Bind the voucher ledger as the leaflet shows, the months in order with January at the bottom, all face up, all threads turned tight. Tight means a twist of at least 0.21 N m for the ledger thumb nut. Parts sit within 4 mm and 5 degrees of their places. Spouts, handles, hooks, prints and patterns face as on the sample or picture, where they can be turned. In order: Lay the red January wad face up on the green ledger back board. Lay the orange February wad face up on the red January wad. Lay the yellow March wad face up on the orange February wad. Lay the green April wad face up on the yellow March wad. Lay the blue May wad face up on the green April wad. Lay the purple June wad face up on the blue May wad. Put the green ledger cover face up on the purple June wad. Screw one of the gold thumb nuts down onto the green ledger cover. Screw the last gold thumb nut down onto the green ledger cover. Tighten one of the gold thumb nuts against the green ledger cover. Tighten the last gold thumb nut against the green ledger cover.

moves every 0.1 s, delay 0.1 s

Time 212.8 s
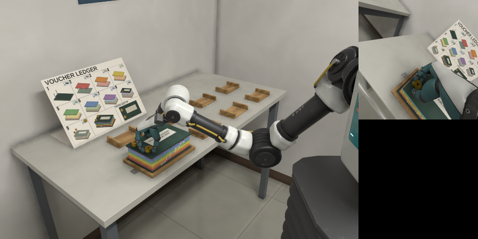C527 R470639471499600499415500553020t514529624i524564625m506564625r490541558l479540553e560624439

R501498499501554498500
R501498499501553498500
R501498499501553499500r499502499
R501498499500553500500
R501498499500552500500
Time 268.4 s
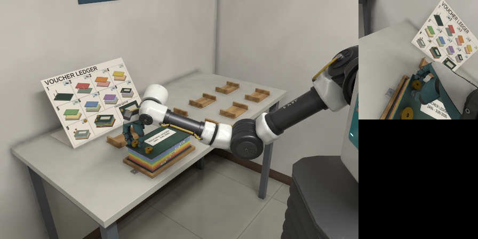C527 R457639482500600500424500565031t514524624i523569625m506570625r490540564l478540558e548614442

Rr500500502l500500501
hold
Rr500501501l501499501
Rt501504500i500496500m500496500
Ri500497500m500497500
Rt501509498i500496499m500496498r499500499l500500499
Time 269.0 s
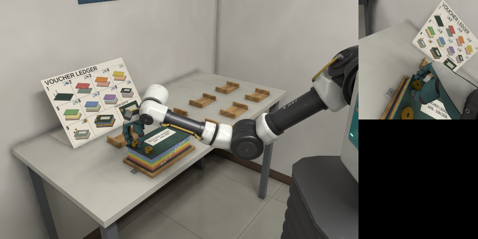C527 R457639482500600500424500565025t515526624i523567625m506567625r491540566l479539559e549614442

R501499499t500503500i500496500m500495500r499500500l500501500
R501499500500501500500t500498501m500499501
R501499500t501504500i499500500m500499500
R502499499500503500500t502516495i499496498m499495497r500501498l500500498
R502499499500517500500t502520494i499494498m499493497r500500497
R501499499500533499500t502519494i499492498m500493497l501500497
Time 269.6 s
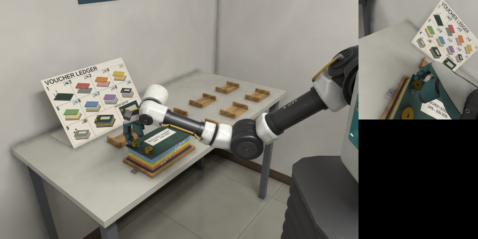C527 R457639482500600499427500569021t515529624i523565625m506565625r490541564l479540558e548614441

R500498499500543499500t503520493i499491497m500491496r500500497
R501498499500545500500t506523492i498490497m500489496r500500497l501501498
R501498499501541500500t508524491i498490497m499488495l500500498
R502498499501536499500r500500497l500500498
R503498499500531499500t512523491l500500498
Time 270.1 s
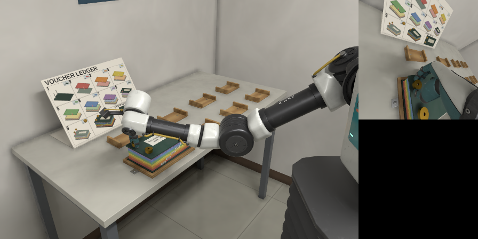C527 R456640482500600500490500600018t509531623i524563624m506566624r490540560l479540555e534600433

R503498499500519500500
R503498499500508500500t513523492i498490497r500501498l500501498
hold
hold
R503498499500499500500t509518494i498492497m500491496r500501499
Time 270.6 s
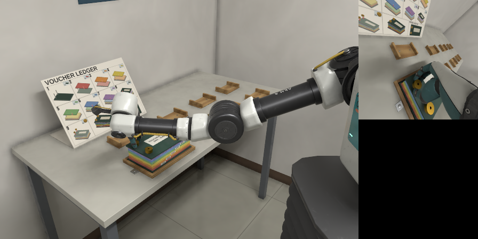C527 R456640482500600500513500599019t511531623i525563625m506566624r490541557l478541552e531593432

R502497500500496500500t503506499i499497499m500497499r500500501
R502497500499484500500t499499500i500501500m500501500
R502497500499472501500t498497500i500503500m500503500r500499501l500500501
R502497500500464501500i500503500m500504500
R502497500500459501500m500503500
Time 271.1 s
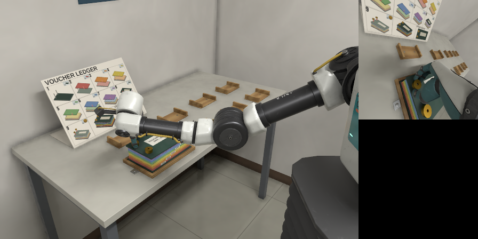C527 R457639482500600499486501599024t511528623i525566625m506567624r490541558l478541552e538605434

R501498499500457500500m500499500
R500498499500458500500t500498500m500499500
R500498499500469501500
R501497499500484501500t502498500r500500502l500500502
R501498498t503498501i499501501m500501501
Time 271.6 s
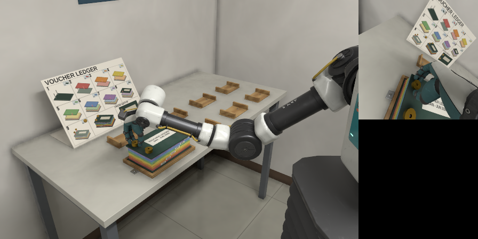C527 R457639483500600500429501570027t510526623i525567625m506568625r490540558l478541553e548614441

Rt504499501r500501504l501498503
Ri499501501r500500504l501498503
Rl500500503
Ri500501500r500500502l500500503
Rt501505500i500493500m500495500r500500503
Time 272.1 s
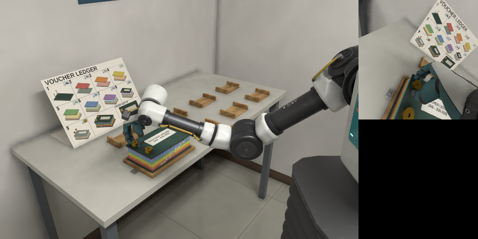C527 R457639482500600499428501569029t514525624i524569626m506569625r490540563l478540557e548614441

Rl501499502
R501499499i500493500m500494500
Rt500501500i499497499m500499499
Rt501512497i499492498m500495498r500500498l500500499
R502500499500501500500t502523492i498488495m500490495r500500497l500500497
R502499499500505500500t503529489i498484494m499487494l501500497
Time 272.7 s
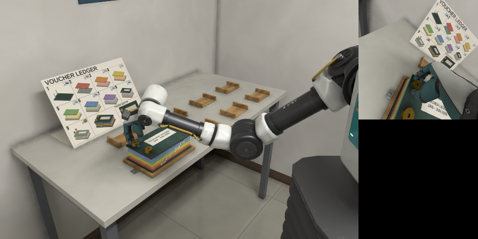C527 R457639482500600499428500569022t515528624i524564626m506565625r490540565l479539559e548614441

R501499499500519500500t503527490r500500497
R501499499500534500500t503527490i497484495m499487495r500500497l501501497
R501499499500541499500
R502499499500542499500t507526490r500500497l500500498
R503499499501539499500t510526490m500486494r500500497l500500498
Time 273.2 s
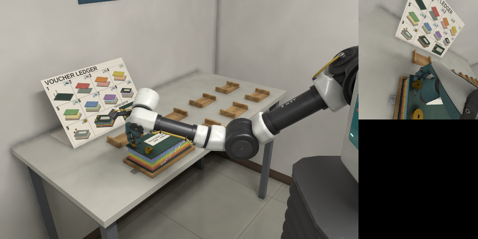C527 R456639482500600499474501597017t507531623i525561625m506565625r491540560l479540555e539606434

R504499499501535499500t514526491i496488496m500485494l500500498
R504499499500528499500
R505498499499516499500t518526490m499484493r499501498l500501498
R504499498499506500500
R502499498t518527490i497485494m499487494
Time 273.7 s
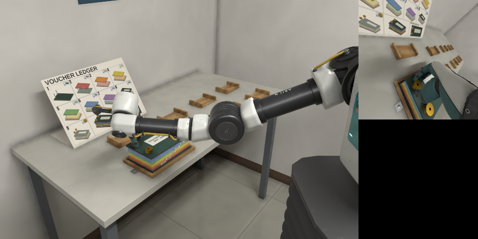C527 R457639483500600500513500599017t507531623i524562626m507563625r490541557l479540552e531594432

Rt518527490m499488495r500502499l500501499
Rt515523492i497487495m499489496r500501500
R501498498500500500500t507510498i498494499m500496499
R501498498500498500500t499499500i499500500m500501500r500499500l500499501
R501498498500487500500t500497500i500503500m500503500r500499500
R502498499499474500500t500495500i500504500m500504500
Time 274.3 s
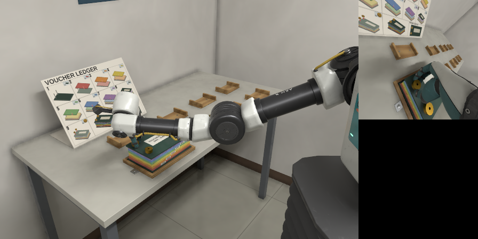C527 R457639482500600500510500600019t506530623i525564626m507565625r490541557l478541551e533597432

R502498499500465500500t504494501i499507500m500506500r500499504l500500502
R501498500500460500500t506496501i499506499m500506500l501499505
R501498500500459500500t506498501i499504499m500501500
R501498500500459501500t505499500r500500505l501500502
R501497499500465501500t503500500i500499500l500500502
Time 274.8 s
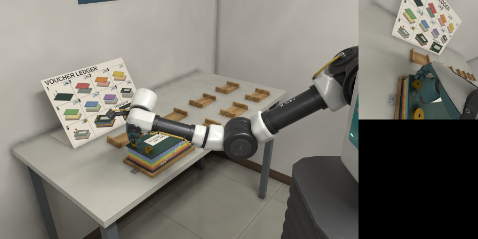C527 R457639482500600499447501585032t512524624i524571625m507571625r490540561l479539556e546612439

R501497499500481500500i500498500
R501497499500493500500r500500502
Rr500500502l500500502
hold
R501498500
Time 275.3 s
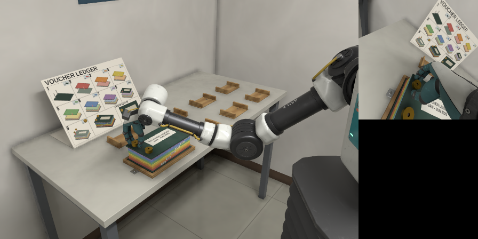C527 R457639482500600499427501568030t515524624i524570625m507570625r490540566l478539559e548614441

Rl501500501
hold
hold
Rt500509500i500491500m500490500
R501499499t501503500i500499500m500498500
R501499499500501500500t501512497i499495499m499494498r500500498l500500498
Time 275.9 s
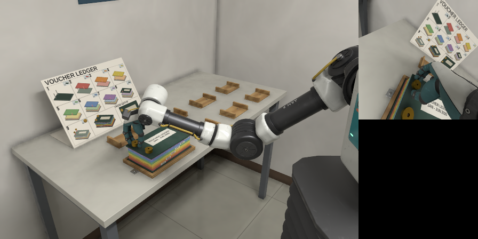C527 R457639482500600499427501569023t515527624i524566625m507566626r490540566l479539560e548614442

R501500499t502521493i498492497m499491495r500500497
R501499499500501500500t503526491i498488497m499488495l500500497
R501499499500504500500r500500497
R501499499500517500500t504525491i499488497m500488496r500500497l501501498
R501499499500532500500i499487496r500500497l501501498
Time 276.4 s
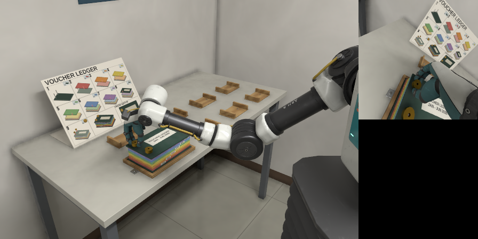C527 R457639482500600499431501573020t514530624i523565625m506564624r490540563l479539556e547613440

R500499499501541500500t505525491r500500497l501501498
R501499499501543499500i498489496r500500497l500500498
R502498499500540499500
R503498499500535500500t512525491i497491497m499486494r500501497l500500498
R503499499500529500500
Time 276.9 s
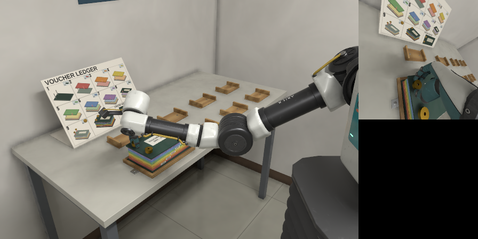C527 R456639482500600499493501600018t506531623i525562624m507566625r490540559l479540553e534600433

R504498499500517499500t517525491l500501498
hold
Rt517524491i497488496m499489495r499501499
hold
Rt515522492i498489496m499490496
R501498499500500501500t508510498i499495499m500496499
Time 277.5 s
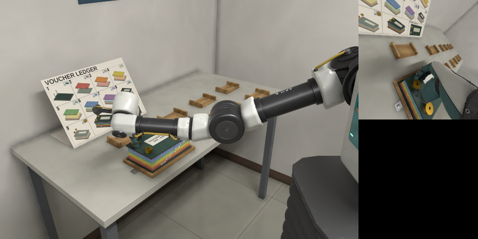C527 R457640482501600499513500599017t507532623i524564625m506563624r490541556l478541551e531594432

R501498499500499501500t500499500i500501500m501500500r501499500
R500492499500491500500t500497500i500503500m501503500
R501485499500481500500t500496500i500504500m500504500
R505482495500474500500t504493501i500506500m500506500r500500503l500499502
R512485491500471500500t506493501i499504500m500505500r500499504l500498505
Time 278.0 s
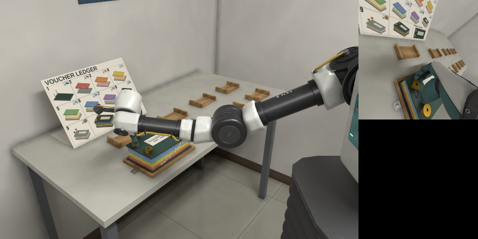C527 R457636482500600499494501600024t507528623i525568625m506567625r491540556l478541551e536602433

R516489487500469500500t506495501m500503500r499500507
R521493482500468500500t504498500
R524497478500468500500t503500501i500500501l500500502
R523503480500471501500r500500502
R518508485500474501500r500500502l501500502
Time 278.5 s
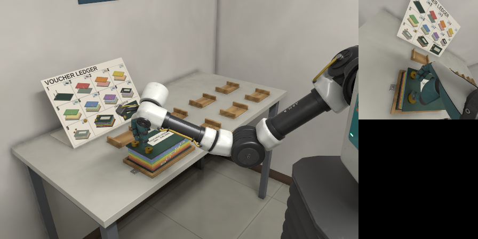C527 R466633474500600500442501581034t514522624i524571625m506571625r490540564l478539557e552620435

R510512491500481500500r500500502
R504512496500489500500l500500502
R501508499l500500502
R500502499500499500500l500500501
hold
